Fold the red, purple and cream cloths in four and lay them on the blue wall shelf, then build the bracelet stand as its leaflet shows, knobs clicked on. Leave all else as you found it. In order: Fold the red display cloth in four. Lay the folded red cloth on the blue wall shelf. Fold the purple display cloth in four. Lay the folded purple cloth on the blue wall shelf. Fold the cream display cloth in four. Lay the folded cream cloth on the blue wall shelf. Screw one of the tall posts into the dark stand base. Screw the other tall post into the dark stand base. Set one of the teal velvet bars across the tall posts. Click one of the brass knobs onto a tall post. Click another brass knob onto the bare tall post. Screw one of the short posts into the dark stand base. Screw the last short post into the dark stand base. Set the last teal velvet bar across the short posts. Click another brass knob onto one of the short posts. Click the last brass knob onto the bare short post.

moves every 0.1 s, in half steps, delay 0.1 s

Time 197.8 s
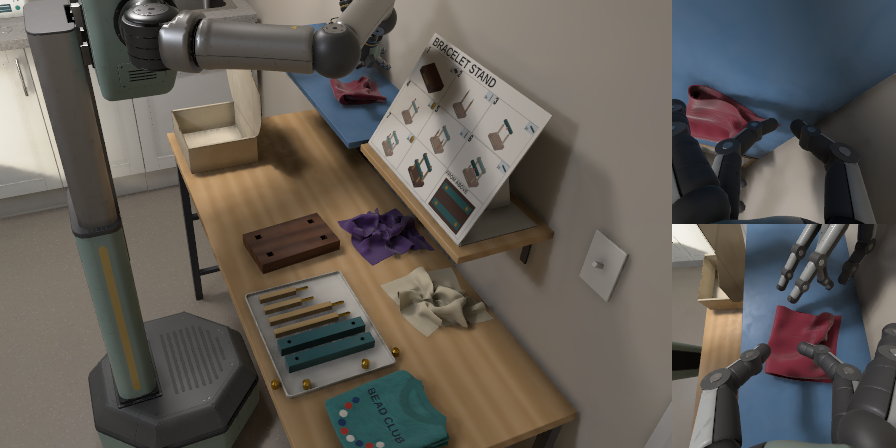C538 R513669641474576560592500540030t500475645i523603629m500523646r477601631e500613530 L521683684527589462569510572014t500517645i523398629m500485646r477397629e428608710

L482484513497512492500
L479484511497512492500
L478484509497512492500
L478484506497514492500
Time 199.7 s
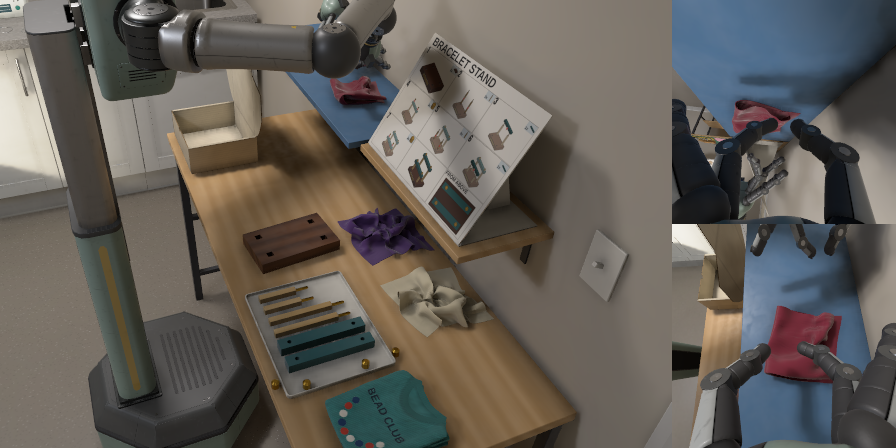C538 R513669641474576559592500540030t500475645i523603629m500523646r477601631e500613530 L510674689530581450585500552014t500517645i523398629m500485646r477397629e412608723

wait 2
Rt500497501i500499501m500503501r500501499
Rt500485504i500492506m500515504r500494504
Rt500470505i500482513m500533504r500486510
Rt500458501i500476515m500538501r500478513
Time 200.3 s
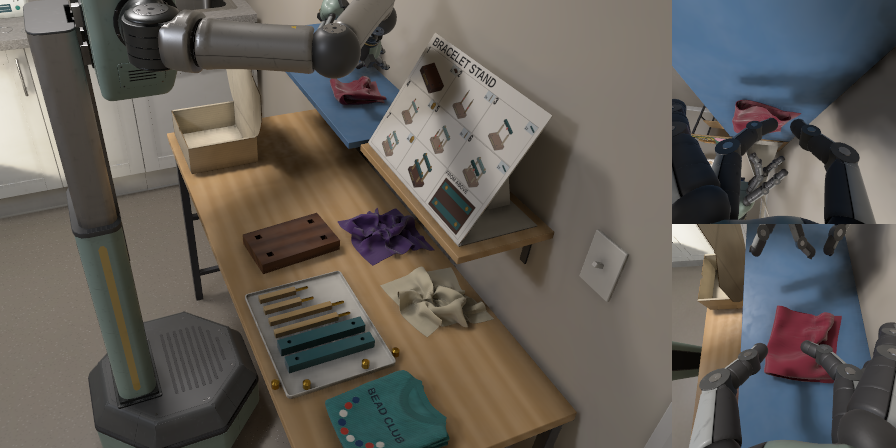C538 R513669641474576559592500540046t500468647i523598633m500532649r477596635e500613530 L510674689530581450585500552014t500517645i523398629m500485646r477397629e412608723

Rt500462497i500479512m500535497r500483509
Ri500487506m500522495r500493502
Rt500486496m500511497
Rr500503498
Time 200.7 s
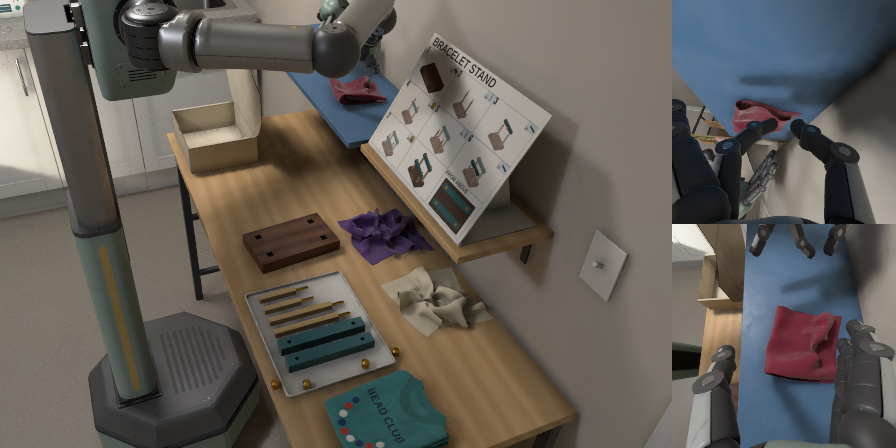C538 R513669641474576559592500540124t500429647i523575646m500571647r477574648e500613530 L510674689530581450585500552014t500517645i523398629m500485646r477397629e412608723

Rr500500499
R496498496499500499500
R491500495497500497500
R484502491496500493500
